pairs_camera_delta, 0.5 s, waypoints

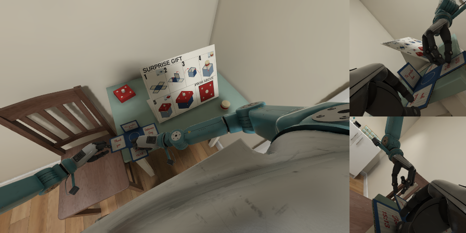R -171 151 626, -51 42 75, -86 -36 -37, 9, tips 15 37 123, 21 61 125, 4 61 125. L -323 158 620, 36 8 93, -47 88 11, 4, tips 16 -33 124, 16 -60 125, 6 -44 74. Base. Camera 627, 0 -55 -84

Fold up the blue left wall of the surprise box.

R: position x=+2 y=+5 z=+8 rotation rx=+0.0 ry=+0.6 rz=-0.3 grip=+31 thumb thumb_x=-1 thumb_y=-31 thumb_z=+3 index index_x=+0 index_y=+0 index_z=+0 middle middle_x=+0 middle_y=+0 middle_z=+0 | L: position x=+11 y=-5 z=+3 rotation rx=+0.0 ry=-0.1 rz=+0.0 grip=+1 thumb thumb_x=+0 thumb_y=+0 thumb_z=+0 index index_x=+0 index_y=-1 index_z=+0 middle middle_x=+0 middle_y=+0 middle_z=-1 | base forward=+0 left=+0 turn_left=+0.0
